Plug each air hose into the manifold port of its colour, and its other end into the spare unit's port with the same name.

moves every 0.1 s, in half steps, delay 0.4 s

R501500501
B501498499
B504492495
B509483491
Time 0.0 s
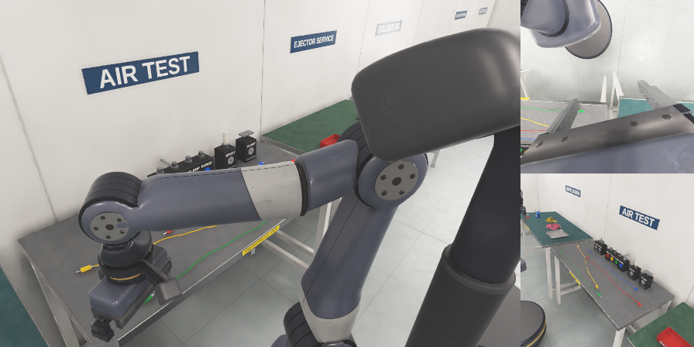C530 R460622333499600500466500406110e542553348

B514474487
B518467482
B520460478
B523454475
B526449472
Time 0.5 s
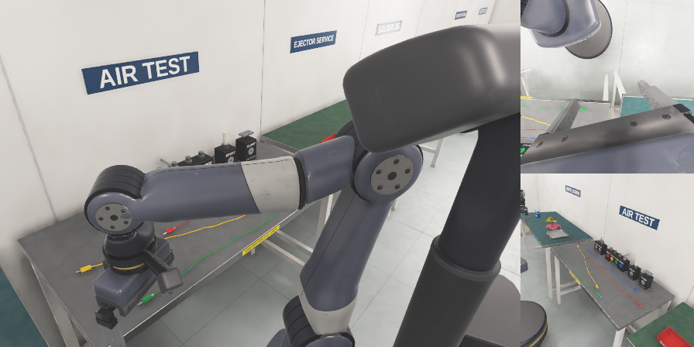C530 R460622340499600501464500407110e542553352

B528445470
B529441468
B530440468
B531439467
B530440468
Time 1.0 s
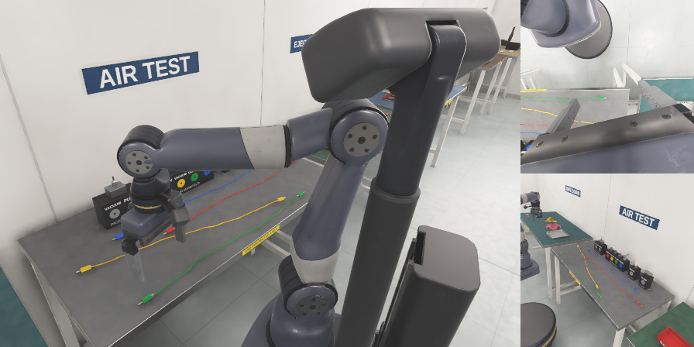C530 R457622375500600501456500410110e540553378

B529441468
B528444470
B526448472
B523454475
B521460478
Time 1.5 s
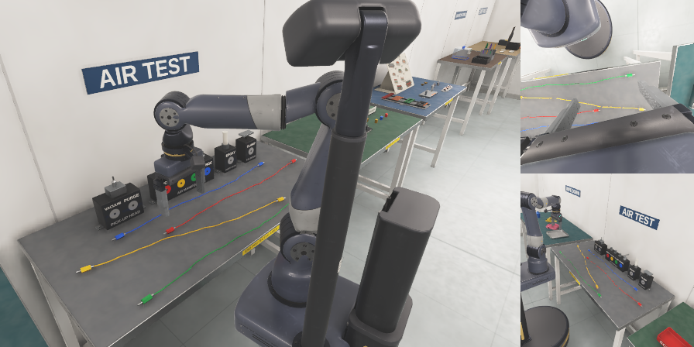C530 R459622423500600500445500417110e541553416

B517467482
B513474485
B509482490
B505491495
hold
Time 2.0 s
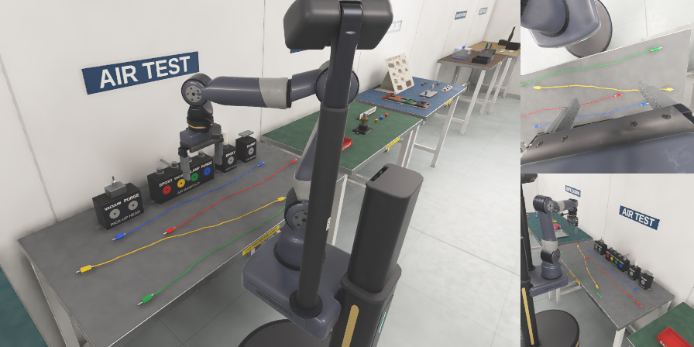C530 R464622460500600500437500422110e546553446

hold
hold
hold
hold
R494512505500498500460
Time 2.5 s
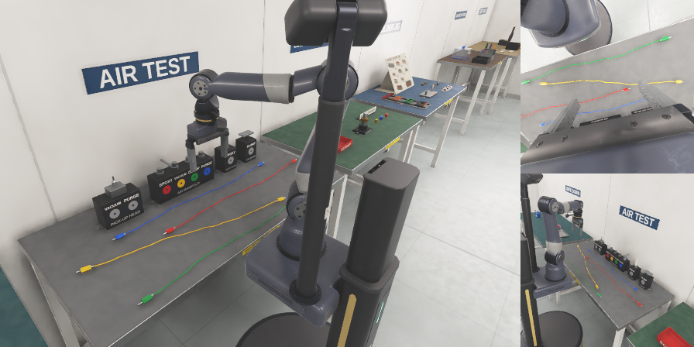C530 R467622470500600500435500424110e548553455

R487528509499494501460
R477546513498480504460
R468560518500466508460
R462570521499454511460
R461572519499448511460
R461572519499446514461
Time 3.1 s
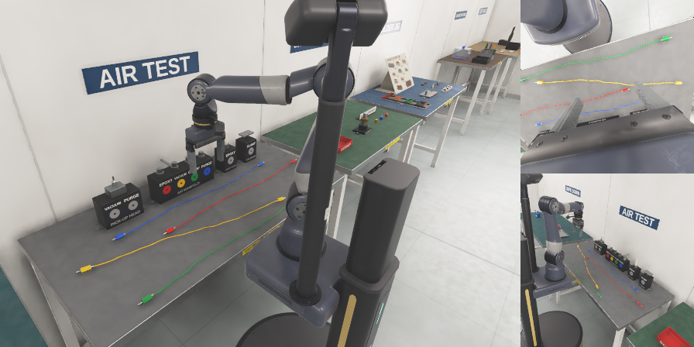C530 R464626471499600500438499421093e546552455

R462570521499446514500
R462570521499446514500
R461570519499446514500
R462570518499446511500
R462570518499446511500
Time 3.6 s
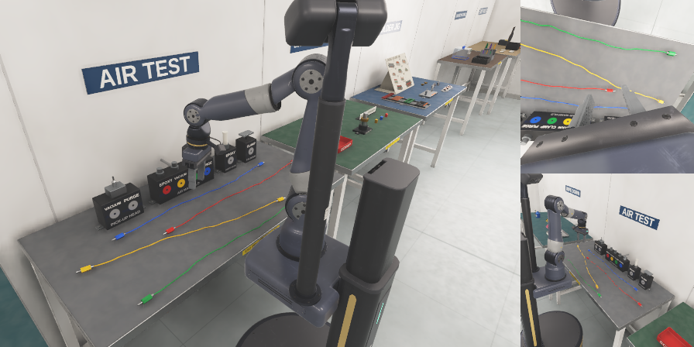C530 R454645476489599496480494402048e535552458

R461568519499446514500
R461568519499446514500
R462570521499444514500
R461570519499446514500
R461568519499452511500
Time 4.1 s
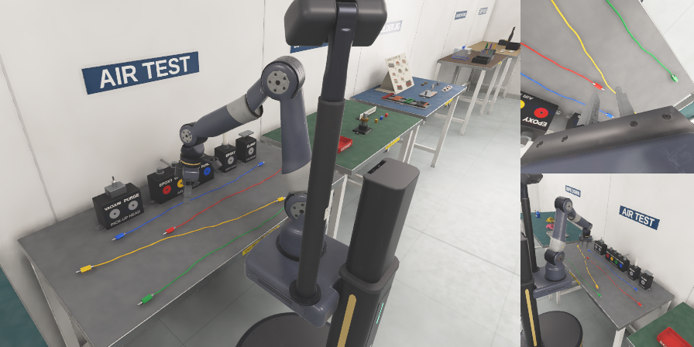C530 R443665480483598488531494405032e517555464

R461564519500460508500
R469550517500478506500
R481532512501492504500
R493514507
hold
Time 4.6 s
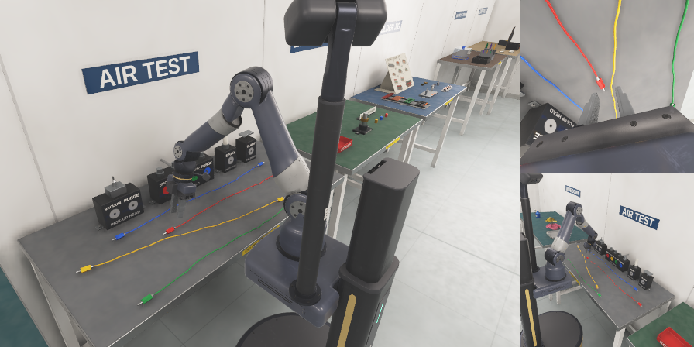C530 R431684486481595477572498431032e496565475

hold
hold
hold
hold
R503496500
hold
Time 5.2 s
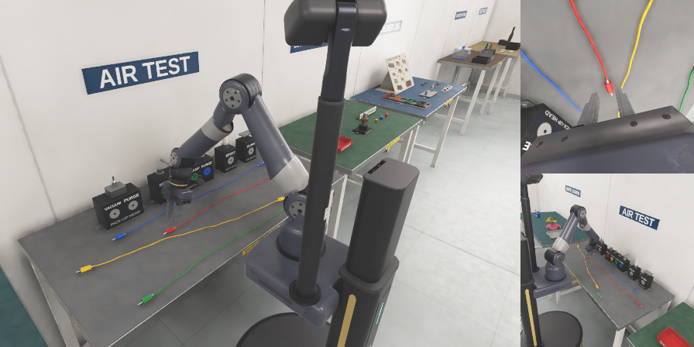C530 R427690488480595476577500436032e489571479

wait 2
R500512494500502500500
R499528487
R497540484500502500500
R494542487500502500500
R495530491500502500500
R499516496
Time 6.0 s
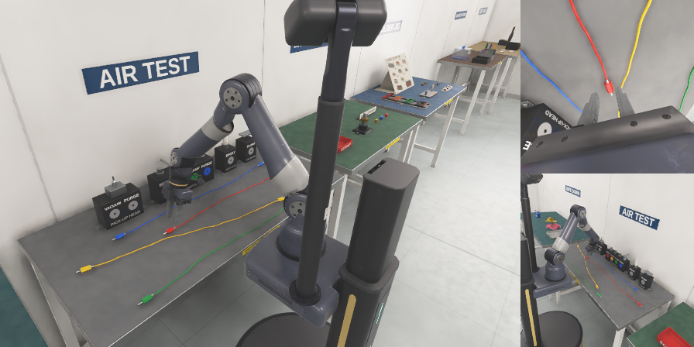C530 R427690488480595477577501436032e488571479

R501504499
hold
hold
R501498501500500500468
hold
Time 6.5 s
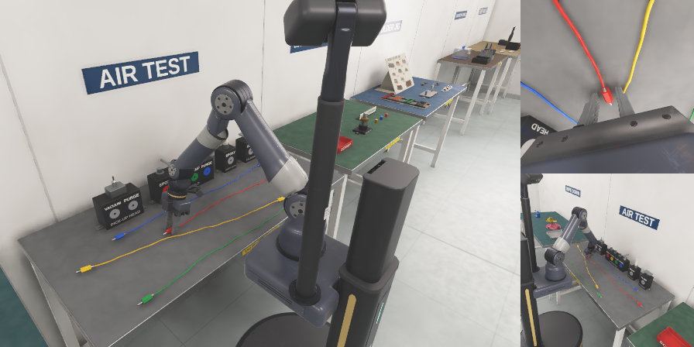C530 R426699485480595477575500434032e482575480

hold
hold
hold
hold
R503492500
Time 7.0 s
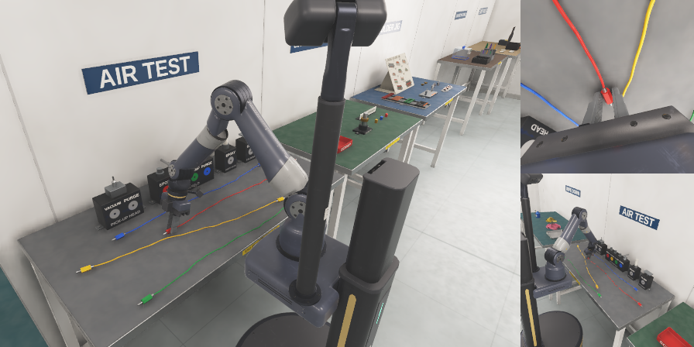C530 R426699485480595477575500434016e482575480

R501478504
R501464510500510500500
R501458516500526500500
R499458520500542500500
R499462523500550500500
R500468527500554500500
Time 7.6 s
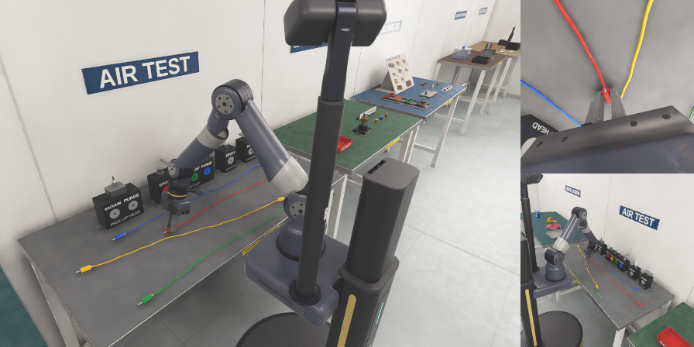C530 R426697485480595477575500434014e484574479

R501474531500556500500
R502480536500556500500
R505486539500556500500
R504492540500556500500
R505496541500556500500
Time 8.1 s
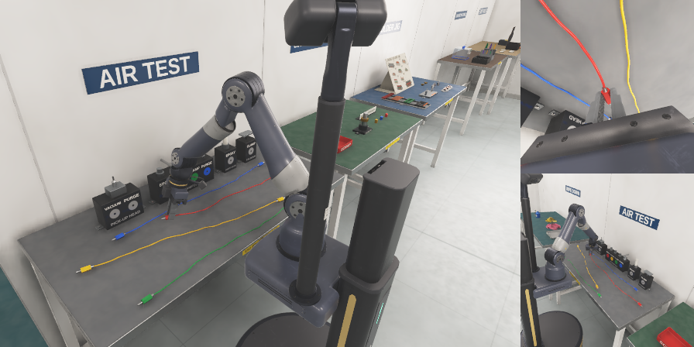C530 R425687491473595486545500411014e491568477

R503500543500556500500
R502502541501556499500
R499504541501556499500
R496504541500556500500
R492506542500552500500
